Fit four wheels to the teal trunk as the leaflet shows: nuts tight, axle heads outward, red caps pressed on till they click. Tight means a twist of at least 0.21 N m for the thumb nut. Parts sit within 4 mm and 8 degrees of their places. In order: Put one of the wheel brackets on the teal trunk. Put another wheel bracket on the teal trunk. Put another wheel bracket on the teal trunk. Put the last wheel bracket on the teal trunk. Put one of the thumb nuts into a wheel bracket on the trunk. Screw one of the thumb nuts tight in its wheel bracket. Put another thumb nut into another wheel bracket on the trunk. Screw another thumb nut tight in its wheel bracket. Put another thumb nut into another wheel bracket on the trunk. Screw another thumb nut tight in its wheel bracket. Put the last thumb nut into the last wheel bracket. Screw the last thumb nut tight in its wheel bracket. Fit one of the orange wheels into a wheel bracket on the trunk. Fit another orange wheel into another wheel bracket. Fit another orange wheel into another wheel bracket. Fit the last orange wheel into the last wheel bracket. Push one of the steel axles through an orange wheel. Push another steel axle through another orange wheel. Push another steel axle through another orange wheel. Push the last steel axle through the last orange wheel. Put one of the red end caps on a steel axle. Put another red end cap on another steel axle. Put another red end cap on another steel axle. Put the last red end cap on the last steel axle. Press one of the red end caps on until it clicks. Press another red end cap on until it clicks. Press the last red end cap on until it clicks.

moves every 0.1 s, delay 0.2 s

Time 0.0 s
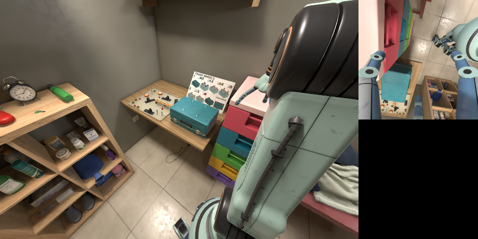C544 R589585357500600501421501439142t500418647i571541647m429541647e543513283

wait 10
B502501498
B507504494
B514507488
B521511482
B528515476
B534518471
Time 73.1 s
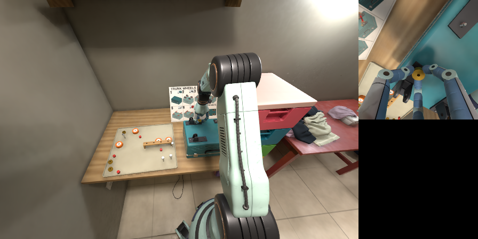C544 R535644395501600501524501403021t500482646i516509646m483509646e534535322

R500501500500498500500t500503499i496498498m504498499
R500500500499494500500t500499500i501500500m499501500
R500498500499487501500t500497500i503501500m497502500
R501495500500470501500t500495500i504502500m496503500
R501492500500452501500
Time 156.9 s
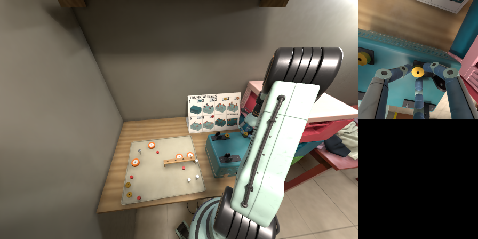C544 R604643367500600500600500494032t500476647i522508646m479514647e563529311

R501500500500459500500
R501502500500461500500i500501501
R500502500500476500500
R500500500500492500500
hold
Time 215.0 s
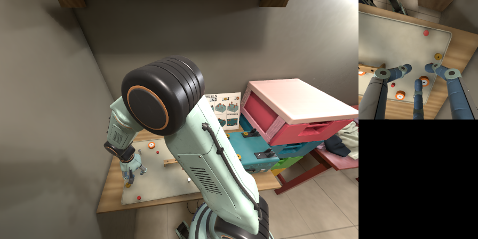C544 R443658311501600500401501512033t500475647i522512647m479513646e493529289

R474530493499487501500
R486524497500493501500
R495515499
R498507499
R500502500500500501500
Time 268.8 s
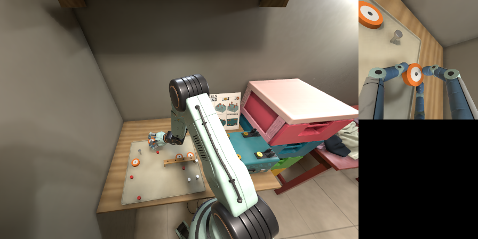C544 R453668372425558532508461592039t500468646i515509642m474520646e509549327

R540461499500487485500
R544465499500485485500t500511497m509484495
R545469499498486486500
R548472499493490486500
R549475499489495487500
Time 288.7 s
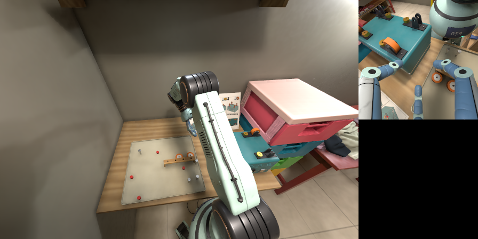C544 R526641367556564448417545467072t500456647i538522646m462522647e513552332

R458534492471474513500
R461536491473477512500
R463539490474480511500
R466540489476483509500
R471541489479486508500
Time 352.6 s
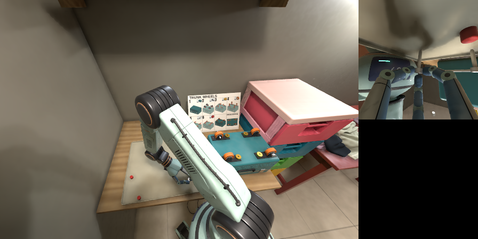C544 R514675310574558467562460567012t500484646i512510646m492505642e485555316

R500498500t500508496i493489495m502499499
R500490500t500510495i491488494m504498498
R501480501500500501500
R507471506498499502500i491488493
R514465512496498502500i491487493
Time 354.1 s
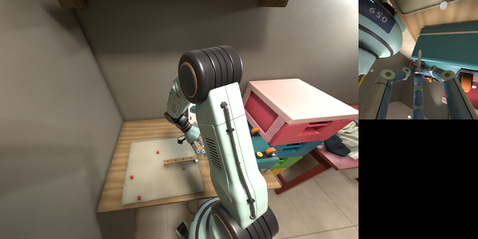C544 R538635335567563462555492583008t500484646i513510646m496503640e517528308

R533478536486489510500
R534479536486488511500
R536481536485487512500
R537483536483485514500
R538486535482484515500i493486494
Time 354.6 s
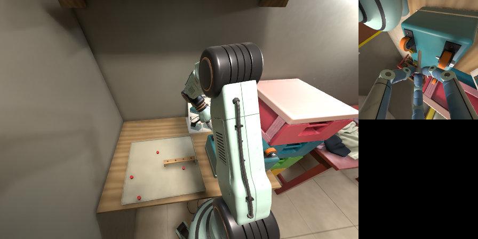C544 R554623352563566458540520590008t500484646i513510646m496503640e527528312

R540487535481482517500
R541491533481481518500
R543495531480479520500
R545500528479477522500
R547506526478475523500
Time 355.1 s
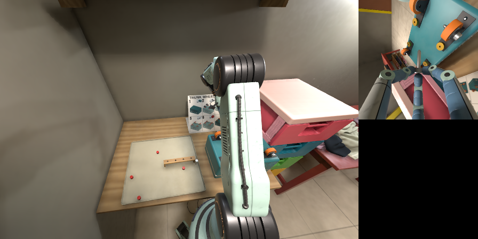C544 R577613374555569452496559581009t500484646i514509646m496503640e538536324

R547514521479475523500
R546523515481477522500
R540533509489485514500
R534540506495493506500
R525543505
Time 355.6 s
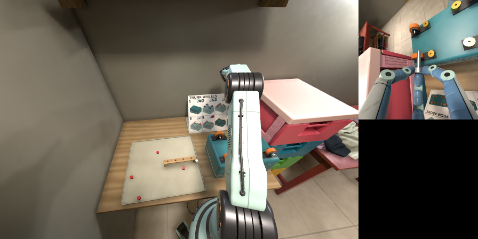C544 R602618386546570446440570540009t500484646i514509646m496503640e554554337

R517543504500498500500
R509535503
R503524501
R500512500
R500503500
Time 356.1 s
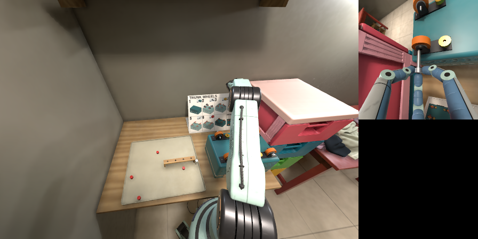C544 R615639388546570446434568532009t500484646i514509646m496503640e562568344

hold
hold
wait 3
R500500500500501500500
R500499499499503499500
R500499499499503499500
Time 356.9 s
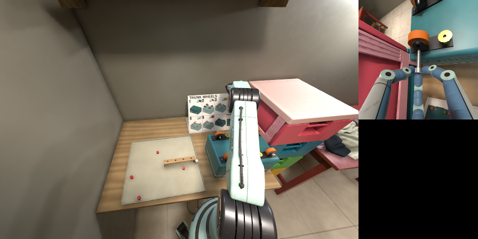C544 R616643389546571446434568532009t500484646i514509646m496503640e562569344

R501499499500502499500
R501499498
R500499497
R500500497
R500500497
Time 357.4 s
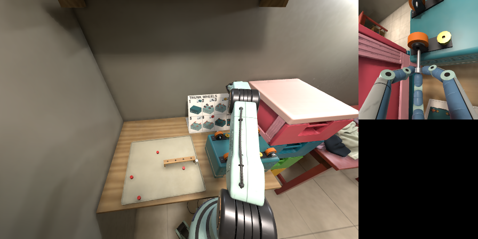C544 R616642388545570444436569534009t500484646i514509646m496503640e562571345

hold
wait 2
R500500499
R501500497499501501500
R501500495
R501500494t499509496i492485493
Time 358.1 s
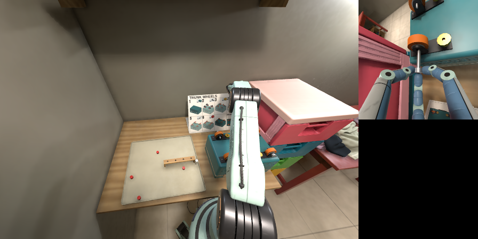C544 R616642387545570444436569534009t500484646i514509646m496503640e562569344

R500500500
hold
hold
hold
hold
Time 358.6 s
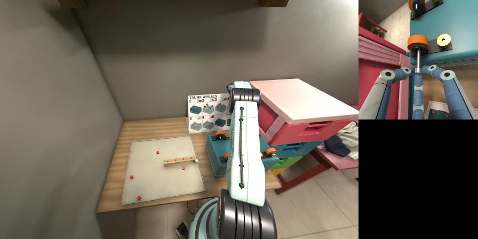C544 R616642386544570443436569534009t500484646i514509646m496503640e563570344

hold
R501500502
R500500505
R499500506500500499500
R499499506
hold
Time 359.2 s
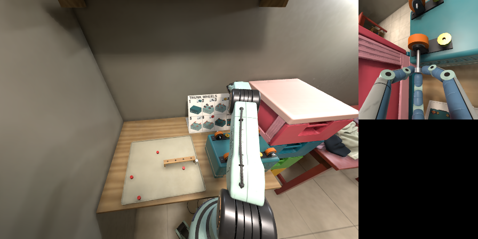C544 R616642387544570443436569534009t500484646i514508646m496503640e563571345

R500500501
hold
hold
hold
R500500499501501499500
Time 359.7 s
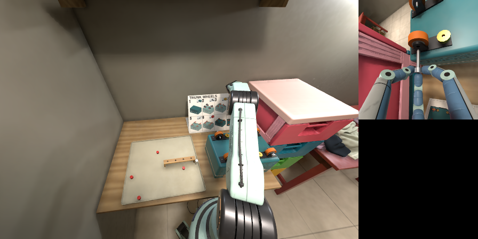C544 R616642389545569443436569534009t500484646i514508646m496503640e563573345

R500499498502503497500
R500499497501503497500
R500499498501503498500
R500499498
R501499497500501499500
R501500497
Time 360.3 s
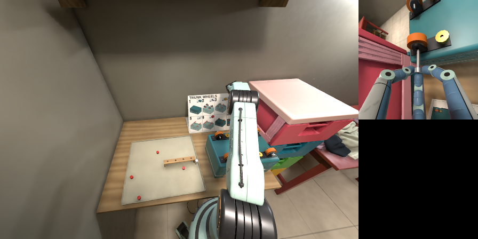C544 R616642388545569443440571538009t500484646i514508646m496503640e563572345

R500500497
hold
hold
hold
R501500499
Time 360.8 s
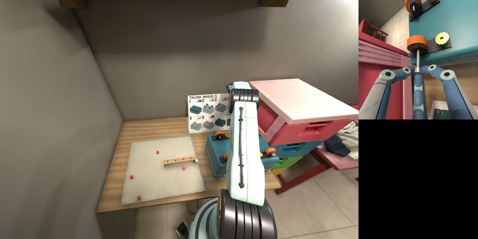C544 R616641387545568443441571539009t500484646i514508646m496503640e562571344

R501501497
R501501495
R501501493
R500500500
Rt499510496i494485494m502500500
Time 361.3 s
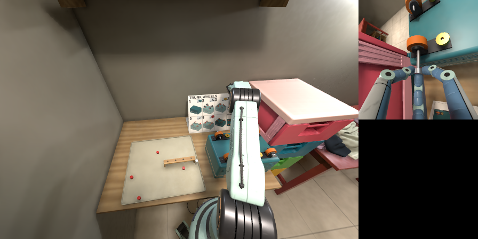C544 R616642386545569443441571539009t500484646i513509646m496503640e562570344

Rt499510496i493486494m501499500
Rt499510496m501500500
Rt499510495
hold
R500500500t499511495
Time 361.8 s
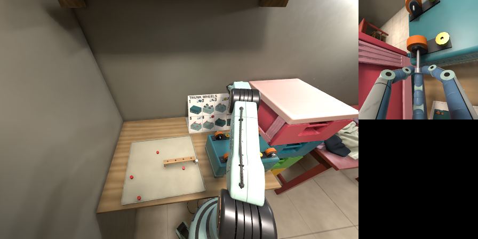C544 R616642386545568443441571539009t500484647i514509646m496503641e563570344

R499500503499501501500t499510495
R499501506
R499501507
R499501505
hold
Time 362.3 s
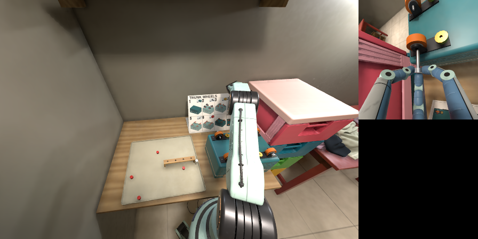C544 R616642388544568442441571539009t500484646i514508646m497503640e563573345

hold
hold
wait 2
R500498499508495501500
R499497497516491501500
R498496494518490502500
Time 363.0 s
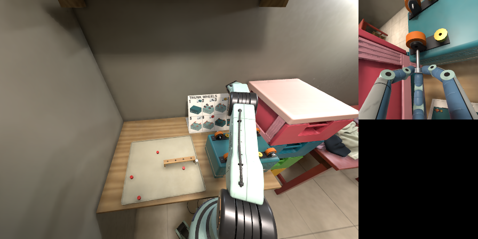C544 R616642389544568442441571539009t500484646i514508646m497503640e563575346

R498497495516491502500
R499498497510495501500
R500499498
R500500498
R500500498
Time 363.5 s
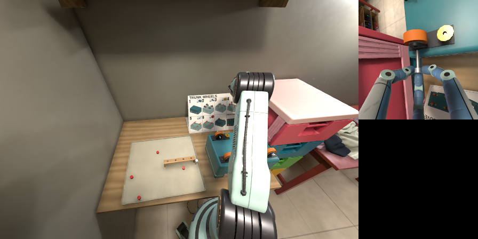C544 R615641388549581469433558546009t500484646i514508646m497503640e559551335

hold
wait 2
R500500499
R501499496500499501500
R501499495
R501500495t499510495
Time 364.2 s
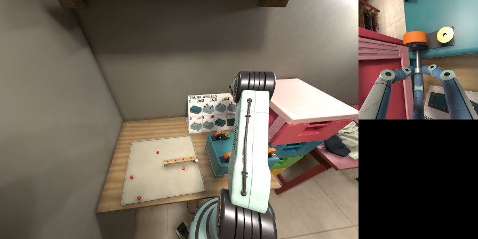C544 R615641387549582469433558547009t500484646i514508646m497503640e559550334

R501501493500500500500t499510495
R500500500t499510495
Rt499509496m502499499
Rt499509496m500499500
Rt499509496m501500499
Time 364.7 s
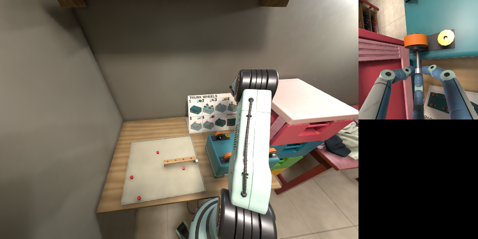C544 R616641385549582470432557546009t500484646i514509646m495504641e559548332

Rt499510495
Rt499510495
R501500499t499510496
R501500497t499509496
R501500495t499509496
R501501494t499509496
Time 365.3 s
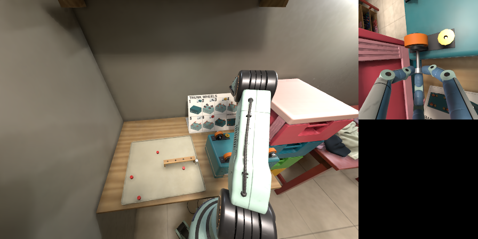C544 R616641386549582470432557546009t500484646i514508646m496504640e559548333

R500500499500500500500t499509496m501499500
Rt499509496
Rt499509496
Rt499509495
Rt499510495
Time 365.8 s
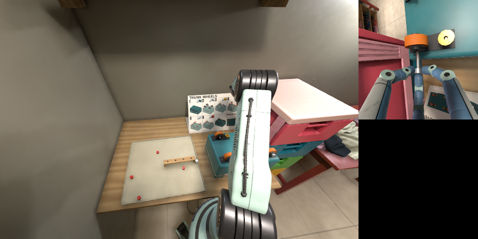C544 R616641386549582471432557546009t500484646i514509646m496504640e558548333

Rt499510495
Rt499510495
R501501498t499510496
R501501496t499510496
R501501494t499509496
R501500493t499509496m502499499
R500499499500500500500t499509496
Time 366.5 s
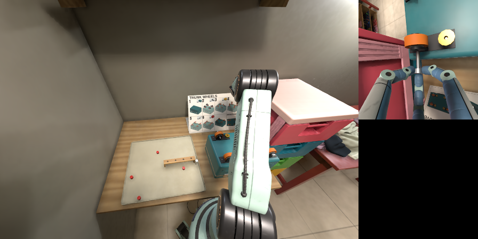C544 R616641385549582471432557546009t500484646i514509646m496504641e558548332

R500501500t499509495m503498498
Rt499510496
Rt499509496
Rt499509496
Rt499509495
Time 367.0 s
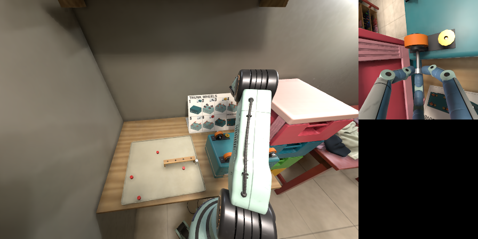C544 R616641386549582471432557546009t500484646i514508646m496504640e558548332

Rt499509495
R501500497499501500500t499509495
R501500496t499510495m502499499
R501501494t499510495
R501500493t499510496
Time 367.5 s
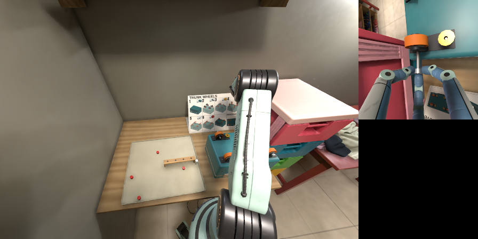C544 R616641385549582470432557546009t500484646i514508646m495504640e558548332

R500499499500500500500t499509496m503498499
R500501500t499509496
Rt499510495
Rt499510496
Rt499509496
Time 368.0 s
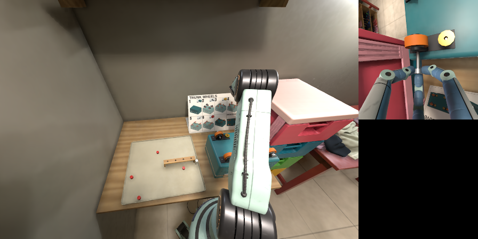C544 R616641385549582471432557546009t500484646i514508646m495504640e558548333

R501500498t499509496
Rt499510496
R500501501499501500500t499510496
R500501505t499510496
R499501508499501500500t499510496
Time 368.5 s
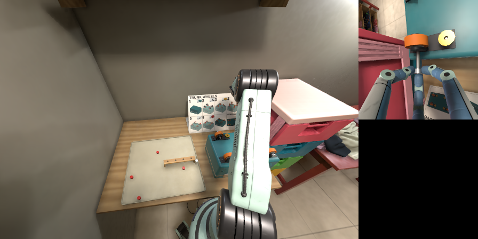C544 R616641385549582471432557546009t500484646i514508646m496504640e558548332

R499500508t499510495i492488493m501499499
R499500505t499511495
Rt499511495m500499500
R500500500t499511495
Rt499511495
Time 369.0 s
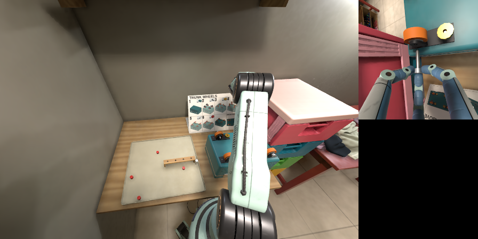C544 R615641388548582469433558546009t500484647i515507646m497503640e559551335

Rt499511495
Rt499511495
Rt499510495
Rt499510495
Rt499511495
R501500500495502500500t499510495
R501500500489504500500
R500501500487505499500
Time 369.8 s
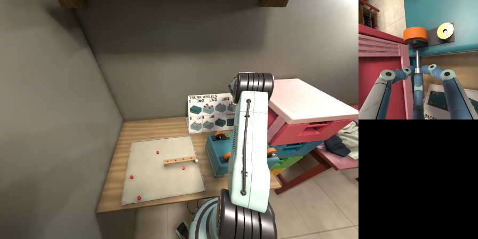C544 R615641389548581468433558546009t500484647i515507646m496502640e559551335

R500501500487505499500
R501501498492503500500
R501501497497501500500
R501499496
R500500497t499510495i491489493
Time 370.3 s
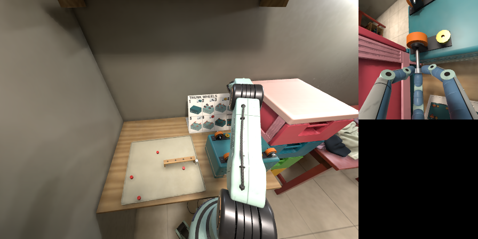C544 R616641387546573450436566539009t500484647i515507646m496502640e561564342

hold
R500500500
hold
hold
hold
R501500498
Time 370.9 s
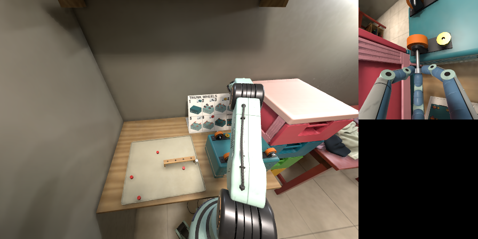C544 R616641387546573450436567539009t500484646i515508646m496502640e561564342

R501500495
R500500494
R500500495
R500500495
R501500495
R501500494
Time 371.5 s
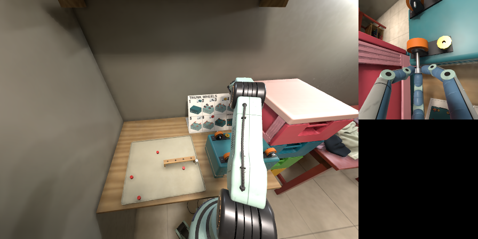C544 R616641384546573450436567539009t500484646i515507646m496502640e561561341

R500500494
R500500494
R501500495
R501500495
R500499494
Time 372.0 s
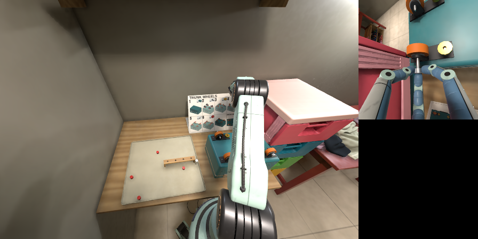C544 R616641381546573450436567539009t500484646i515507646m496502640e561558339

R500499494
R501500495t499510495i490490494m501500499
R501500495
R500500494
R500500496
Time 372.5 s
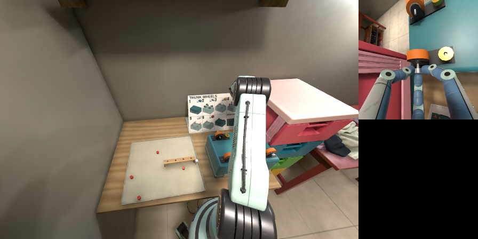C544 R617641379546573450436567539009t500484646i515508646m496502640e561556338

hold
hold
Rt499506498i494493497
Rt500501500i499499500m501500500
Rt500498500i502501500m498501500
